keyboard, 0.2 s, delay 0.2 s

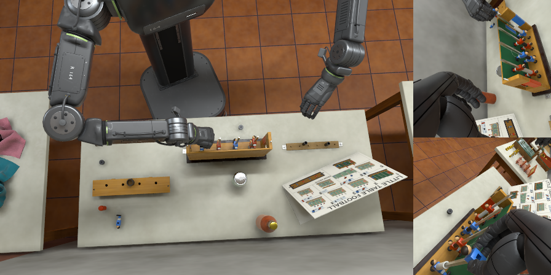R -21 1046 226, -14 99 -2, 98 14 13, 9, tips 13 26 104, 18 48 106, 4 48 105, -11 43 102, -23 44 92. L 341 957 312, 21 94 -27, 79 0 61, 50, tips 12 -8 104, 17 -71 105, 4 -71 105, -10 -71 102, -23 -73 92. Base. Camera 1946, 0 98 21, 100 0 0

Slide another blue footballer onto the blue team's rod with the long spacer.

R> f3 x9
